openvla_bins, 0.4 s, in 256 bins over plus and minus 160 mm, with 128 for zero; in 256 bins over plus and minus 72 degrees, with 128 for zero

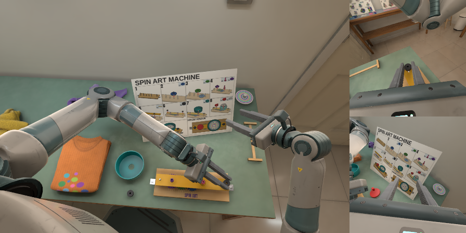R 229 5 718, -48 -28 83, 80 -52 29, 62. L 191 245 718, 75 59 30, -43 78 -45, 24. Base. Camera 832, -2 -51 -86

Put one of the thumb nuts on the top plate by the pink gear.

128 128 128 128 128 128 123 128 132 135 128 128 128 0 128 128 128
